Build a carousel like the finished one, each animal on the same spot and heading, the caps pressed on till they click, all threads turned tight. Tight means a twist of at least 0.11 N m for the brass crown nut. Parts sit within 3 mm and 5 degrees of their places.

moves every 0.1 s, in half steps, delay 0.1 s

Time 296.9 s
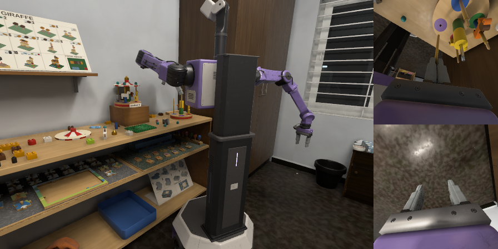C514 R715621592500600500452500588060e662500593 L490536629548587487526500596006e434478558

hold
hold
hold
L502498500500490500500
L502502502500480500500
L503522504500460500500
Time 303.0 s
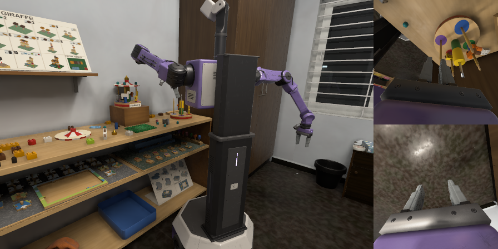C514 R715621592500600500452500588060e662501593 L479543622527596500502499600021e430469547

L371578413509536582500e491470457
L371578413515536581500e489476457
L376578418516536578500e490484465
L396584429516530566500e491498483
L421592446514524552500e493514505
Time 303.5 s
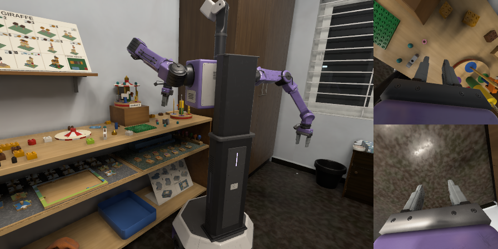C514 R715620592500600500452500588060e662500593 L453559605472596508527500596034e428465539

L452586467511516533500
L477574483
L493548493
hold
hold
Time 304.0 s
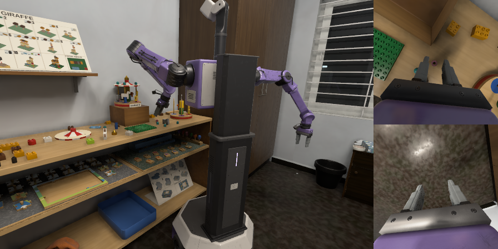C514 R715620592500600500452500588060e662500593 L445573599456588517535500594034e427469543

hold
hold
L500518500
L500536500
L500550500
